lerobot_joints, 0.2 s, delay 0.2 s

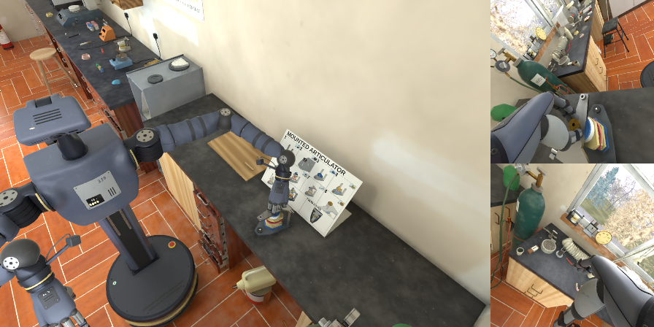R joints 91 54 -65 127 -109 98 -113, 472 -189 1170, 0 0 -100, 100 0 0, 96, tips 15 -12 123, 21 106 124, 4 106 125, -13 107 122, -28 104 102. L joints 83 84 -93 74 128 -68 -76, 469 529 984, 0 1 -100, -56 83 1, 17, tips 16 -30 124, 23 -61 125, 7 -63 125, -10 -43 56, -22 -42 51. Torso joints 739. Base. Camera 925 10 1973, -54 43 -73, 64 77 -1
{"right_j1.pos": 91.2, "right_j2.pos": 53.6, "right_j3.pos": -65.0, "right_j4.pos": 126.6, "right_j5.pos": -109.4, "right_j6.pos": 98.0, "right_j7.pos": -113.0, "right_grip.pos": 100, "right_thumb_x.pos": 14.9, "right_thumb_y.pos": -12.1, "right_thumb_z.pos": 123.1, "right_index_x.pos": 21.1, "right_index_y.pos": 105.7, "right_index_z.pos": 124.2, "right_middle_x.pos": 3.9, "right_middle_y.pos": 106.3, "right_middle_z.pos": 125.3, "right_ring_x.pos": -12.5, "right_ring_y.pos": 106.7, "right_ring_z.pos": 121.6, "right_little_x.pos": -28.1, "right_little_y.pos": 104.4, "right_little_z.pos": 102.2, "left_j1.pos": 83.4, "left_j2.pos": 83.6, "left_j3.pos": -93.5, "left_j4.pos": 74.0, "left_j5.pos": 127.9, "left_j6.pos": -67.5, "left_j7.pos": -76.2, "left_grip.pos": 17, "left_thumb_x.pos": 16.1, "left_thumb_y.pos": -30.2, "left_thumb_z.pos": 124.4, "left_index_x.pos": 23.0, "left_index_y.pos": -61.1, "left_index_z.pos": 125.3, "left_middle_x.pos": 6.6, "left_middle_y.pos": -62.7, "left_middle_z.pos": 124.7, "left_ring_x.pos": -10.0, "left_ring_y.pos": -43.2, "left_ring_z.pos": 55.5, "left_little_x.pos": -21.8, "left_little_y.pos": -41.6, "left_little_z.pos": 51.0, "t1.pos": 739.3, "forward.pos": 0.0, "left.pos": 0.0, "turn_left.pos": 0.0}

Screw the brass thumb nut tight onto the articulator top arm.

{"right_j1.pos": 91.8, "right_j2.pos": 53.2, "right_j3.pos": -64.8, "right_j4.pos": 126.1, "right_j5.pos": -108.9, "right_j6.pos": 98.5, "right_j7.pos": -113.1, "right_grip.pos": 100, "right_thumb_x.pos": 14.9, "right_thumb_y.pos": -12.0, "right_thumb_z.pos": 123.1, "right_index_x.pos": 21.1, "right_index_y.pos": 105.6, "right_index_z.pos": 124.3, "right_middle_x.pos": 3.9, "right_middle_y.pos": 106.3, "right_middle_z.pos": 125.3, "right_ring_x.pos": -12.6, "right_ring_y.pos": 106.7, "right_ring_z.pos": 121.6, "right_little_x.pos": -28.2, "right_little_y.pos": 104.3, "right_little_z.pos": 102.2, "left_j1.pos": 86.8, "left_j2.pos": 65.7, "left_j3.pos": -98.2, "left_j4.pos": 49.1, "left_j5.pos": 127.5, "left_j6.pos": -100.5, "left_j7.pos": -121.6, "left_grip.pos": 1, "left_thumb_x.pos": 18.4, "left_thumb_y.pos": -58.5, "left_thumb_z.pos": 113.2, "left_index_x.pos": 20.7, "left_index_y.pos": -45.0, "left_index_z.pos": 119.2, "left_middle_x.pos": 5.6, "left_middle_y.pos": -49.8, "left_middle_z.pos": 119.8, "left_ring_x.pos": -10.4, "left_ring_y.pos": -42.6, "left_ring_z.pos": 55.6, "left_little_x.pos": -21.4, "left_little_y.pos": -41.4, "left_little_z.pos": 51.3, "t1.pos": 734.3, "forward.pos": 0.0, "left.pos": 0.0, "turn_left.pos": 0.0}
